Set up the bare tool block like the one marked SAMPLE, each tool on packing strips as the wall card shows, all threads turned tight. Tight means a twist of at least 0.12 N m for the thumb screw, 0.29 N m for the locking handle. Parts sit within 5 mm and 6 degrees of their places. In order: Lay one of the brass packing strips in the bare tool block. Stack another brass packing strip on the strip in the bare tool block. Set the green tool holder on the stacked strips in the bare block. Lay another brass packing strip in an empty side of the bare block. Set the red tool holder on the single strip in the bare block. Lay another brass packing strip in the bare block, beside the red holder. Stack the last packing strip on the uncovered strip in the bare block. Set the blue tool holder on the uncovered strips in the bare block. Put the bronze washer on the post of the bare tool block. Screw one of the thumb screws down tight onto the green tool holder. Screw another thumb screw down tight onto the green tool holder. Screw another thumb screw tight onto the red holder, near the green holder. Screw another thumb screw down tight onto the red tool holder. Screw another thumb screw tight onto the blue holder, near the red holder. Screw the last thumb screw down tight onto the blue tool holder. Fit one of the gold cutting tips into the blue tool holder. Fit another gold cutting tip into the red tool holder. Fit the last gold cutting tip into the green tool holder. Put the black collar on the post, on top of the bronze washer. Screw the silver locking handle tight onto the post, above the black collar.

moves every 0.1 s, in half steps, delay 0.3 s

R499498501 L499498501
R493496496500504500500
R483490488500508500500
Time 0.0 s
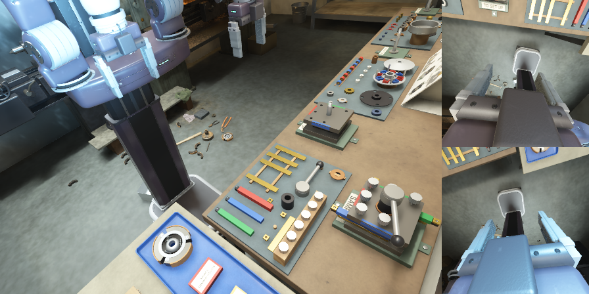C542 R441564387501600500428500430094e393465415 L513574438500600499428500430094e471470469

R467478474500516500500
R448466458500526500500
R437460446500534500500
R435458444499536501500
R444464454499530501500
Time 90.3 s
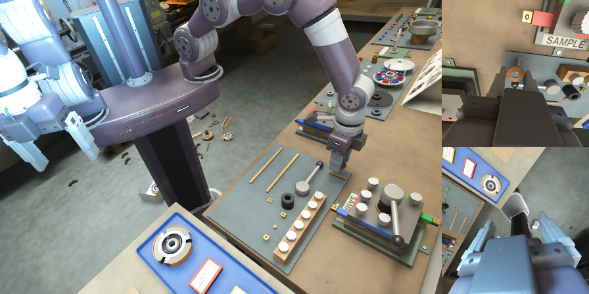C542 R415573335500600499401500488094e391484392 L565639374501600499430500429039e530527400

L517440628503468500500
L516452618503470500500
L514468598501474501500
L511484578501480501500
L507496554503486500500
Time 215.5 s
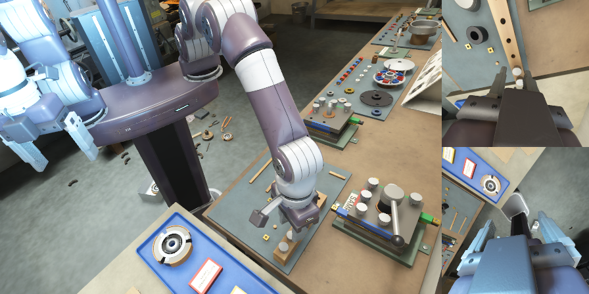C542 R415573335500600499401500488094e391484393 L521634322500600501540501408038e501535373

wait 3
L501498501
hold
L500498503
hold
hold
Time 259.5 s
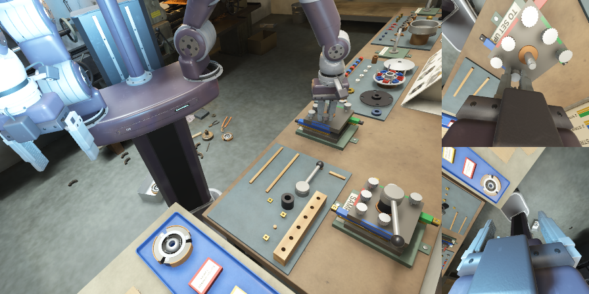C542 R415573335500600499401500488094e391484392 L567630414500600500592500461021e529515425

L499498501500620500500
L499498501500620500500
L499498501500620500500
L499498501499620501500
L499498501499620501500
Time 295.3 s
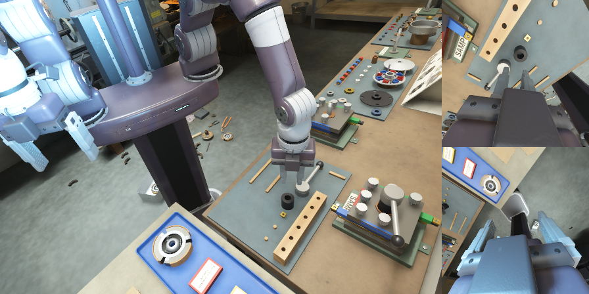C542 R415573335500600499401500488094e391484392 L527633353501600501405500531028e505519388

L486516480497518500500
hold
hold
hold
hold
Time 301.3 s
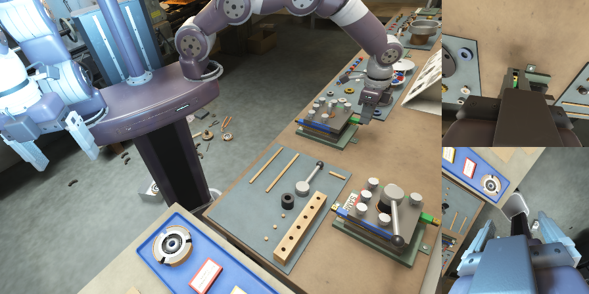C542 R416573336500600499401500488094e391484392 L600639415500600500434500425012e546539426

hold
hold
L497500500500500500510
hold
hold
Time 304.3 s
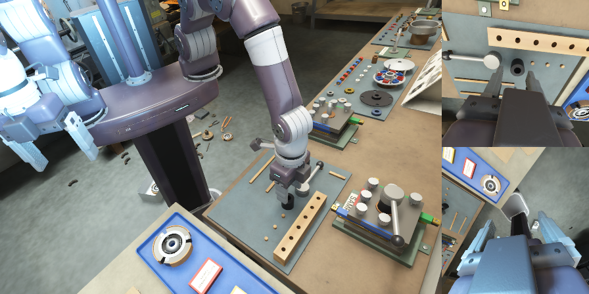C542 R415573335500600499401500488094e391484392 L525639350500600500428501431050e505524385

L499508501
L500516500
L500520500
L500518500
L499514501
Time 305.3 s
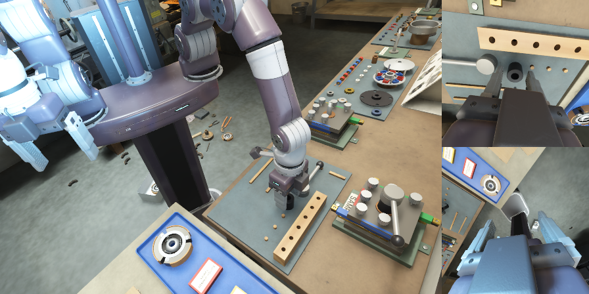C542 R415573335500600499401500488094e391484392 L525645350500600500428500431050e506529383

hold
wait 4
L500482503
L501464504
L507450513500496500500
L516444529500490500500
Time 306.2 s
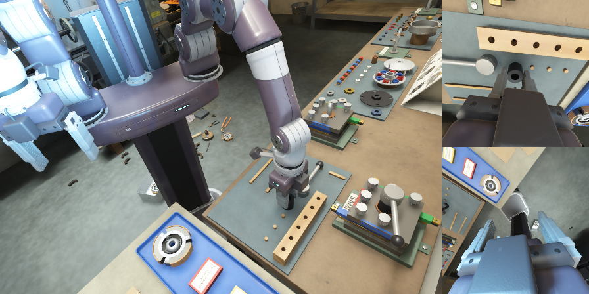C542 R415573335500600499401500488094e391484392 L525645350500600500428500431033e506529383

L534442556500480500500
L551444579500472500500
L560448595500468500500
L564450602503466500500
L566452603503466500500
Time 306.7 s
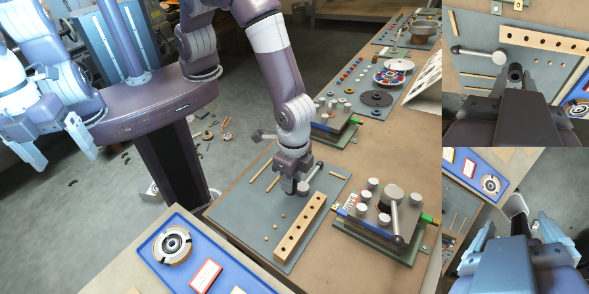C542 R415573335500600500401500488094e391484392 L529633356500600500433500426033e506519390

L566456603501466499500
L566460603501464499500
L566464603503464500500
L566468603503464500500
L566472600501466499500
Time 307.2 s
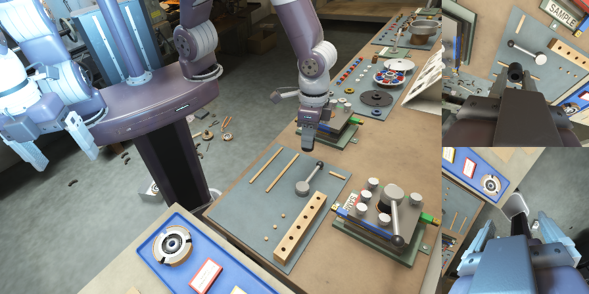C542 R415573335500600500401500488094e391484392 L546620382500600499459499409033e513507409

L563478597501468499500
L559482590501468499500
L549490577501472499500
L538494560501480499500
L525498540501486499500
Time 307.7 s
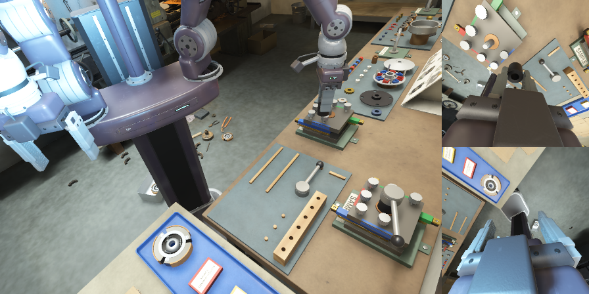C542 R415573336500600499401500488094e391484392 L565612412499600499493499400033e520504428

L514500526501492499500
L505498511501496499500
hold
hold
hold
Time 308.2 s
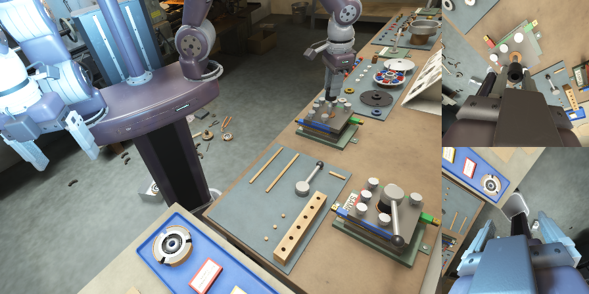C542 R416573336500600499401500488094e391484392 L573612424500600499507499400033e524506432

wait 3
L497496500
hold
hold
L496504499
L497510497
L499516499
L499518499
L497518500
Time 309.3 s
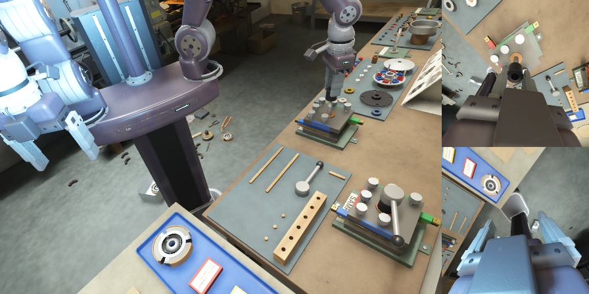C542 R415573336500600499401500488094e391484392 L573613424500600500508500400033e524506432

L497518500
L497524500
L497528500
L497526500
L497524500
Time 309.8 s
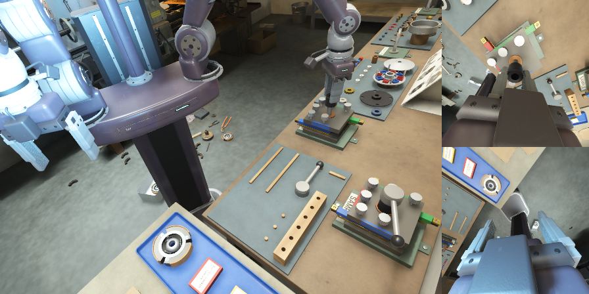C542 R415573336500600499401500488094e391484392 L573618423500600500508500400033e526509432

L497518500
L497514500
L497508500
L497504500
hold
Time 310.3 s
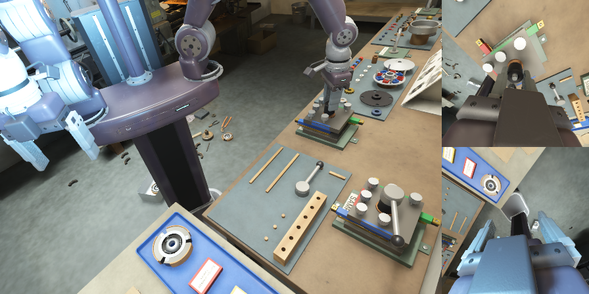C542 R416573336500600499401500488094e391484392 L573626423500600500508500400033e530514431

hold
hold
L497498500500500500510
hold
hold
hold
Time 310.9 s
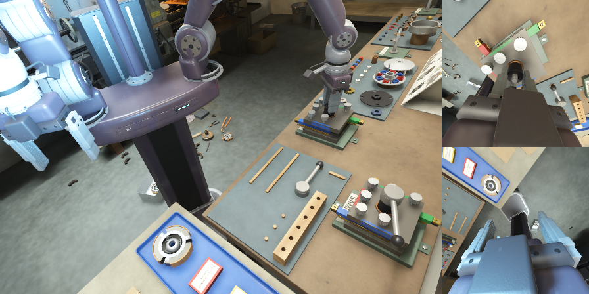C542 R416573336500600499401500488094e391484392 L573627423500600500508500400033e530515431

L499488501
L499470501
L494456494500498500500
L485452481500494500500
L472460460500486500500
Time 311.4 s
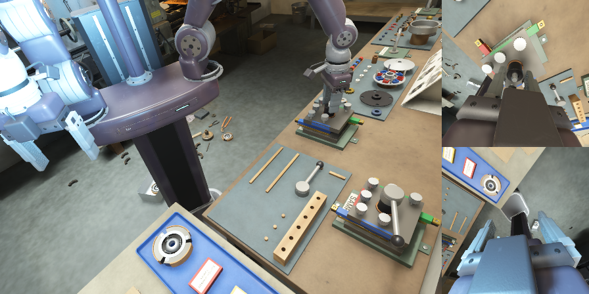C542 R416573336500600499401500488094e391484392 L573625423500600500508500400043e530514431

L459476434500478500500
L448492414500472500513
L441508404500468500500
L438520398500466500500
L438530398499464501500
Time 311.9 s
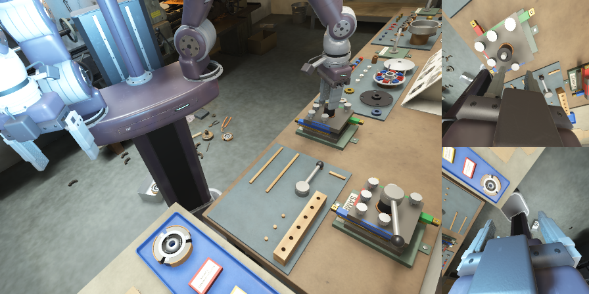C542 R415573336500600499401500488094e391484392 L567616412501600500520500402043e523507427

L438538398499464501500
L438544398499466501500
L440548403499466499500
L442550406499468499500
L448548417497472500500
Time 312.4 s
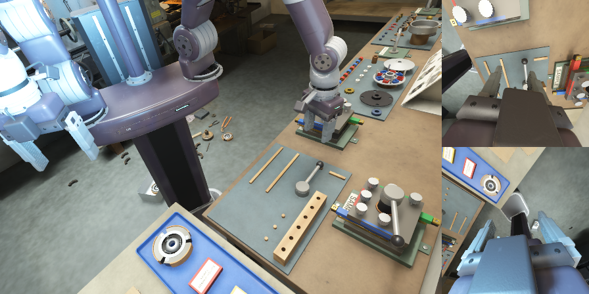C542 R415573335500600499401500488094e391484392 L549625382500600501553501415056e517512407

L457544433497476500500
L470538451497482500500
L481532469497490500500
L489522483497494500500
hold
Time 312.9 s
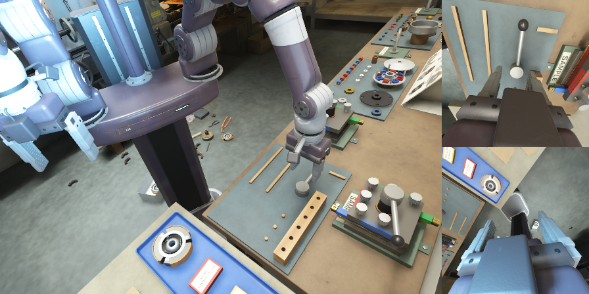C542 R415573335500600499401500488094e391484392 L538636363500600501571501429056e513520394

hold
hold
hold
hold
L500500503
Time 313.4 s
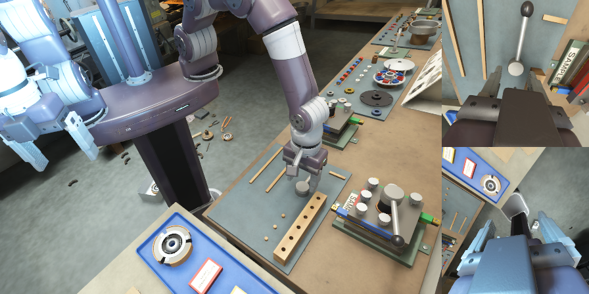C542 R415573335500600499401500488094e391484392 L536640360500600500574500432056e512525390

hold
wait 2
L500510500500498500496
L501522501
L501526501500498500500
L501524501500498500500
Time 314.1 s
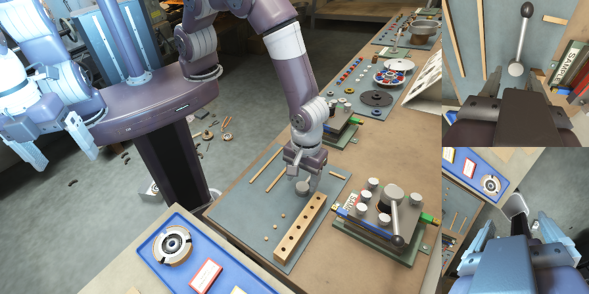C542 R415573335500600499401500488094e391484392 L537641360500600500574500432056e513525390

L499520501
L497514503
L499508501
L499504501500500500460
L499500501500500500460
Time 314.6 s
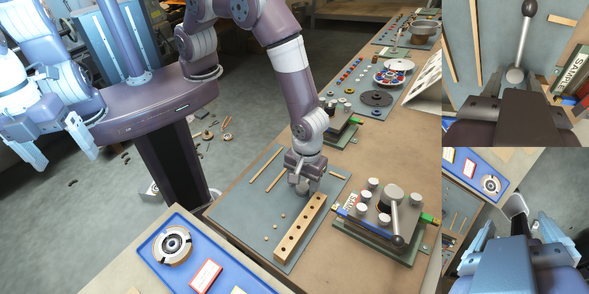C542 R415573335500600499401500488094e391484392 L537647360500600500575500434052e514530388

L500498500500500500460
L500498500499500499490
L500498500499500499490
L499498501500500500490
hold
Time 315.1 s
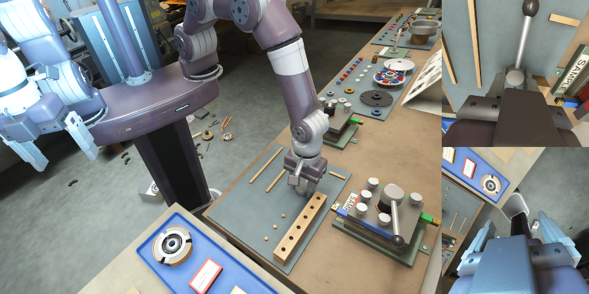C542 R415573335500600499401500488094e391484392 L537648360500600500575500434040e515531388

hold
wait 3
L499482501
L500464503
L507446513
L515436530
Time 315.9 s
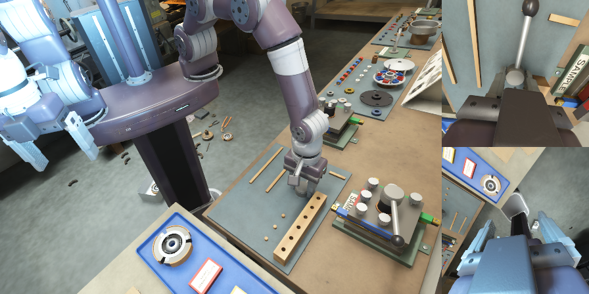C542 R415573335500600499401500488094e391484392 L537648360500600500575500434040e515531388

L530424557
L544420580500502500500
L553422596
L559426602
L559432604503502500500
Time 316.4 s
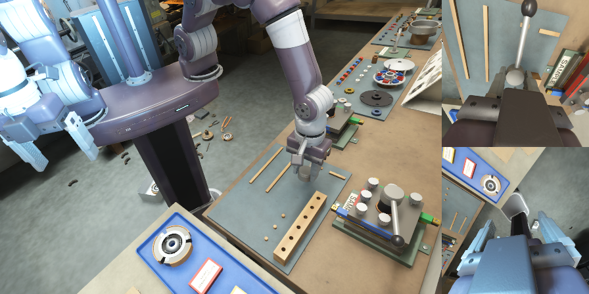C542 R415573335500600500401500488094e391484392 L542632368500600499575500433040e515516400

L557442603
L557456603503502500500
L557470603
L557484600501502499500
L552494594
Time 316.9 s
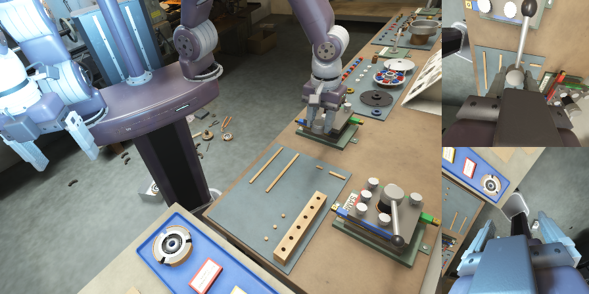C542 R415573335500600500401500488094e391484392 L556617392500600499573500432040e517506415

L542500579501502499500
L534504561
L523506541
L512506524
L504502513
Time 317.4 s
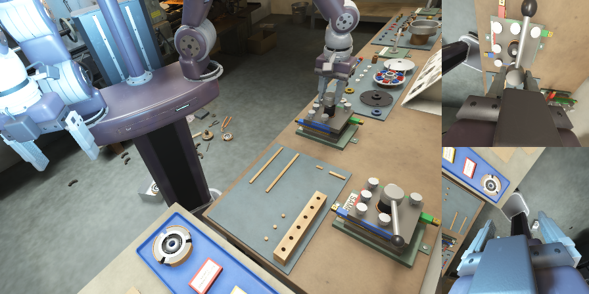C542 R416573336500600499401500488094e391484392 L570614419499600499572500431040e524507430

hold
hold
L497496500
hold
hold
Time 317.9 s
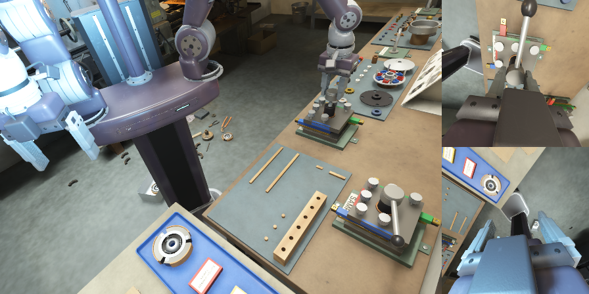C542 R416573336500600499401500488094e391484392 L573615424500600500572500431040e526508432

L497496500
L496496499
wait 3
L499500501506500494500
L499506501509502492500
L497510500507502493500
L497510500
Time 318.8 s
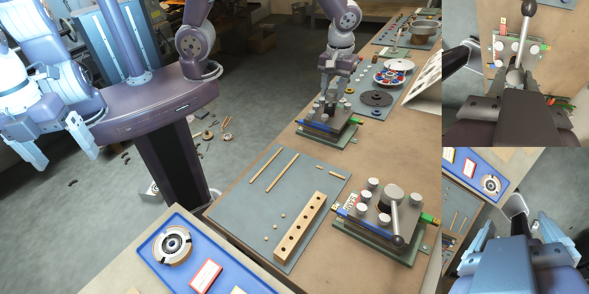C542 R415573336500600499401500488094e391484392 L573615423500600500572500431040e526508432

L497510500
L499510501
L499508501
L497506500
L497502500
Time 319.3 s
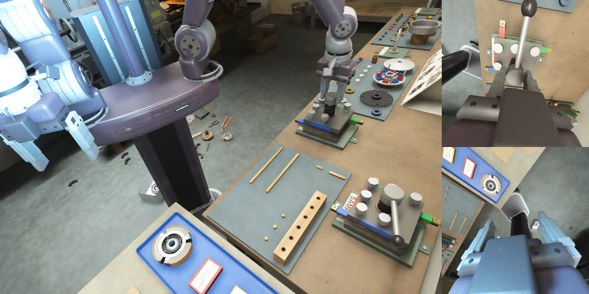C542 R415573336500600499401500488094e391484392 L573619423504600505572501430040e526509430

L499498499499506499500
L499498499499544499500
L499498499500586500500
L499498499500608500500
L499498499499614501500
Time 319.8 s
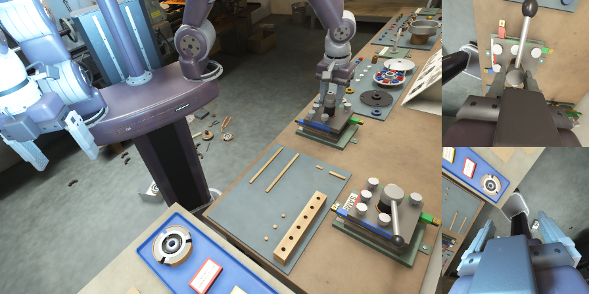C542 R415573336500600499401500488094e391484392 L573621424504600504571500429040e527510430

L499498499499616501500
L499498499500616500500
L499498499500616500500
L499498499499608501500
L499494499499572501500
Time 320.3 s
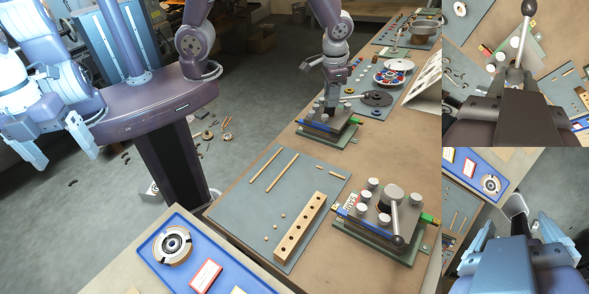C542 R415573336500600499401500488094e391484392 L573621424505600499483500401040e526510431

L499490499499534499500
L499488499
hold
hold
L500494497499500501510
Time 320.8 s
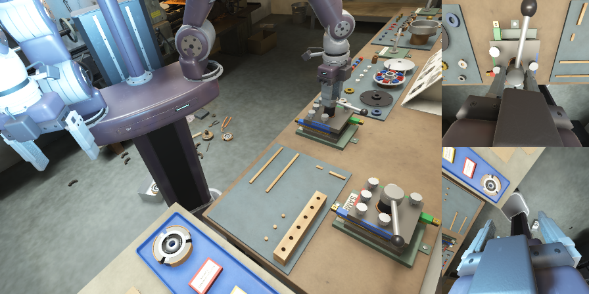C542 R416573336500600499401500488094e391484392 L573621424504600496419500441040e527510433

L497498500500500500509
L490504510504500504500
L481510524508498506500
L472512538507500504500
L465514547503506503460
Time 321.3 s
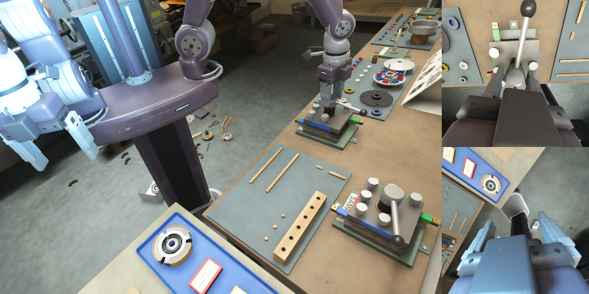C542 R415573336500600499401500488094e391484392 L573621424503600496418500442049e527510433

L469508546500532500460
L482502536500562500480
L516498529500578500500
L551498521500580500500
L571498504500580500500
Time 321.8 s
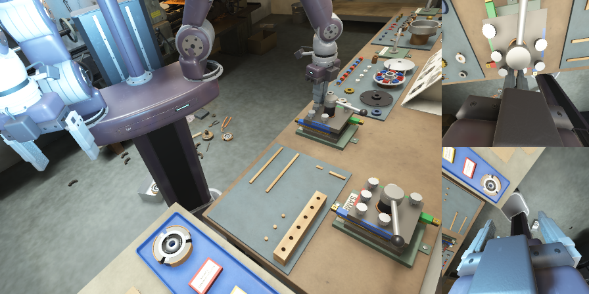C542 R415573336500600499401500488094e391484392 L566624434500600500410500456000e526510436

L577500485500580500500
L567500460500580500500
L552498439499578499500
L530496430500568497500
L510496429500554497500
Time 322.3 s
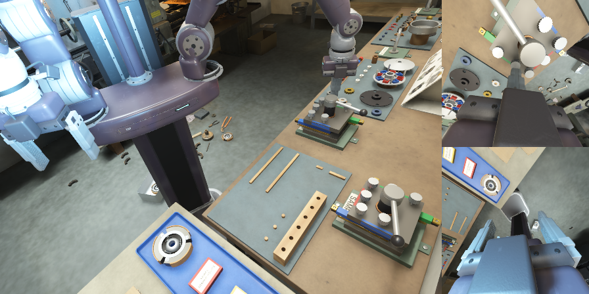C542 R416573336500600499401500488094e391484392 L583624434499600500407499536000e535517437

L497496445499532499500
L491498464
L492498483
hold
hold
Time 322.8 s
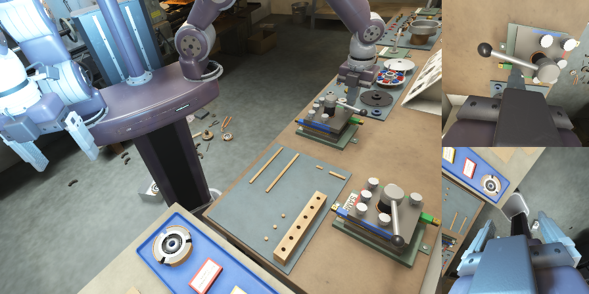C542 R415573335500600499401500488094e391484392 L587624418500600500428500570000e536520428

hold
L490498490
L479498476
L458496462
L434496461
L416496479
